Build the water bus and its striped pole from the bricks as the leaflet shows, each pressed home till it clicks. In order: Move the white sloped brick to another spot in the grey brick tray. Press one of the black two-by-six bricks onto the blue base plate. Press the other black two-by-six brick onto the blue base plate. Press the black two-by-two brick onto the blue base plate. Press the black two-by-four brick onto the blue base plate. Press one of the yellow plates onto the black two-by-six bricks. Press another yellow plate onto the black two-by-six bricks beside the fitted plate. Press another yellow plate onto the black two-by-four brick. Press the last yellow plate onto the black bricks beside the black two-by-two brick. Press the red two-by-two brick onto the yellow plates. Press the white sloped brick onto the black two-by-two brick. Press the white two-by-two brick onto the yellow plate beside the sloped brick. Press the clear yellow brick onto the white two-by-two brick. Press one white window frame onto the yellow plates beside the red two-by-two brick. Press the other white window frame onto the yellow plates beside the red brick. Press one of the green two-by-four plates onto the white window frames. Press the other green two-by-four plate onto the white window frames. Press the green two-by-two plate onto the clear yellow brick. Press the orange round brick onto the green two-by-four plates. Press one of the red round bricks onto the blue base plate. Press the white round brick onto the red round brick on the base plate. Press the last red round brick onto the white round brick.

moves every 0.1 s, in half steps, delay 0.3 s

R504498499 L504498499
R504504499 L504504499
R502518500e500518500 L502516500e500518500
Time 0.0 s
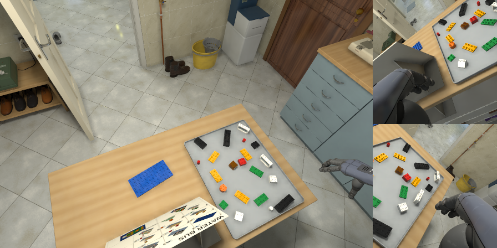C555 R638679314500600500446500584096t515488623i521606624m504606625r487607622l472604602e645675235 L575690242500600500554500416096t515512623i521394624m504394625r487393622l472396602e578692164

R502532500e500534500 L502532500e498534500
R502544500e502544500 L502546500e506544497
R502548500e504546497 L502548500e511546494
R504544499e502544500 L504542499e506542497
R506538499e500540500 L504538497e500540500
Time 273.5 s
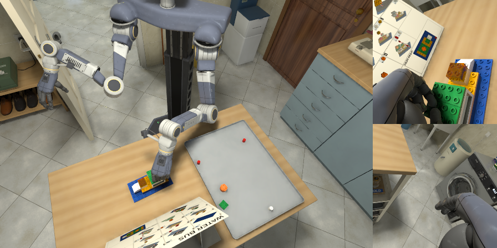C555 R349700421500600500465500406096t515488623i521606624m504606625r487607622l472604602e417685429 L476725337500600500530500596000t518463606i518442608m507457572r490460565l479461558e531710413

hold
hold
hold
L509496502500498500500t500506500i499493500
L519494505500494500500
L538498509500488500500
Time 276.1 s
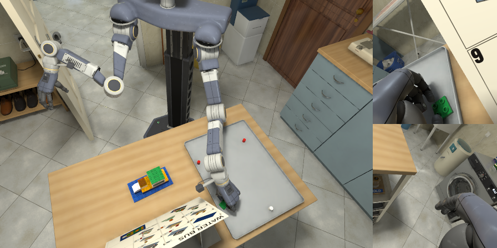C555 R349700421500600500465500406096t515488623i521606624m504606625r487607622l472604602e417685429 L548741310501600500433500574011t517472607i517434608m507457574r490460566l479461559e542704408

L498502502
Li500501500
hold
Lt501496500
Lt501495500
Lt500498500
Lt501498499i501504499m500500499r500500499
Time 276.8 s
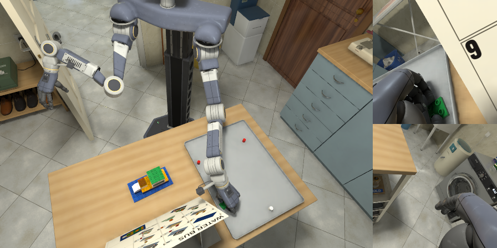C555 R349700421500600500465500406096t515488623i521606624m504606625r487607622l472604602e417685429 L549744309501600499432501573010t517471606i517434608m507457574r490460566l479461559e541704407

Lt501497499i501505498m500500497r500500497l500500498
hold
Lm500500497r500500497l501500497
L498494502t500496499m500500497r500500497
L500484502i500503499m500500497l501499498
L498464502t500496498i500504499m500500497r500499497l500499498
L493448507t500497498i500503499m500500497l500500498
L476440523500504500500t500498499r500499498l500500498
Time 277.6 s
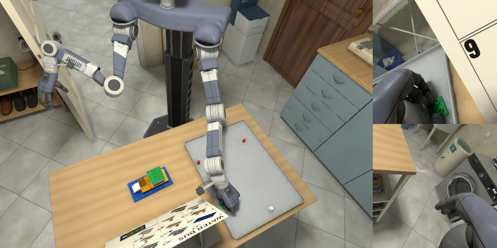C555 R349700421500600500465500406096t515488623i521606624m504606625r487607622l472604602e417685429 L549743310501600500432501574007t517469606i518437607m507457570r490460562l479461556e541704407

L456440539500506500500t501498499m500499498l500499499
L434450549500506500500m500499499r499499499l500499499e492514512
L419460554500508500500t501497499e488514512
L411472556502508500500t500496498i500504498m500499499r500499498l500499499
L406478552502508500500t500495498i501505498m500499498l500499498
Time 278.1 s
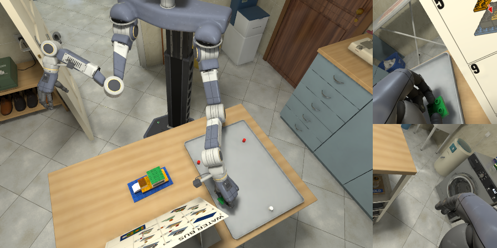C555 R349700421500600500465500406096t515488623i521606624m504606625r487607622l472604602e417685429 L544730314501600499434501575007t517469606i518437607m507457566r490459559l479460554e541704408

L401482545502510500500t500494498r500499498
L398484540500510500500t500494497i501506497
L398482531500510500500t500495498i501505498m500500499
L397482526502510500500t500496499i500504499
L395482518500510500500t500497499i500503499e460478473
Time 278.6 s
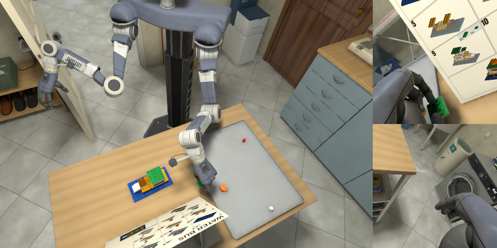C555 R349700421500600500465500406096t515488623i521606624m504606625r487607622l472604602e417685429 L519723327501600499440501580008t517469606i518437607m507455564r490458557l478458552e535708411

L394482512500508502500m500501502r500500501l501501501e458474469
L397482503500508502500t501496498i501504498
L396482497500510500500m500500501
L399486491500510500500t500495498i501505498m500499499r500500499
L406492487500508502500t500497499i501503499r500500499
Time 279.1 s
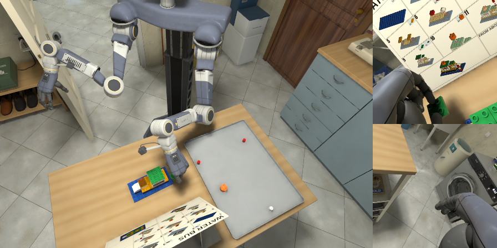C555 R349700421500600500465500406096t515488623i521606624m504606625r487607622l472604602e418685429 L490718333501600499447501585007t517469607i518437608m507455563r490457557l478458551e524705406

L420504487500506502500t500496498i501504498
L437516488500506500500t500495498
L462528491i500505498l500499499
L485532497t500494497i500506497
L498526500498500502500i501505498m500500499r500499499
